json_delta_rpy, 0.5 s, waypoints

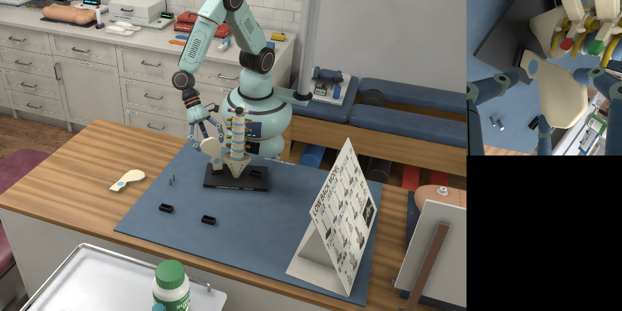R 486 -10 152, 32 55 -77, 75 35 56, 76, tips 0 -43 145, 42 24 145, -41 24 145. Base. Camera 1744 541 1054, -77 -28 -57, -36 93 3

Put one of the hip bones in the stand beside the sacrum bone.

{"arm": {"position": {"x": 0.1, "y": 0.2, "z": -5.9}, "grip": 0.43, "thumb": {"thumb_x": 0.0, "thumb_y": 0.5, "thumb_z": 0.1}, "index": {"index_x": -46.1, "index_y": -6.1, "index_z": -16.2}, "middle": {"middle_x": 45.3, "middle_y": -7.3, "middle_z": -16.2}}, "base": {"forward": 0.0, "left": 0.1, "turn_left": 0.0}}
